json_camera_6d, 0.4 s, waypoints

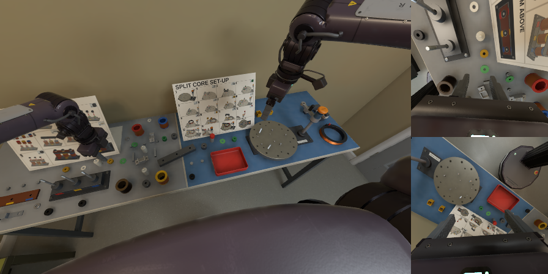R 243 -109 559, 0 57 82, -61 65 -45, 110. L -436 73 672, 0 57 82, 7 -82 57, 44. Base. Camera 711, 0 -57 -82
{"right": {"position": [0.243, -0.109, 0.559], "rotation": [0.794, 0.502, -0.343, -0.608, 0.652, -0.454], "gripper": 0.110}, "left": {"position": [-0.436, 0.073, 0.672], "rotation": [-0.998, -0.056, 0.039, 0.068, -0.818, 0.571], "gripper": 0.044}, "base": [0.000, 0.000, 0.000]}

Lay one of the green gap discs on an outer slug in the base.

{"right": {"position": [0.243, -0.109, 0.558], "rotation": [0.794, 0.503, -0.342, -0.608, 0.652, -0.454], "gripper": 0.110}, "left": {"position": [-0.421, 0.079, 0.713], "rotation": [-0.990, -0.116, 0.081, 0.142, -0.814, 0.563], "gripper": 0.044}, "base": [0.000, 0.000, 0.000]}
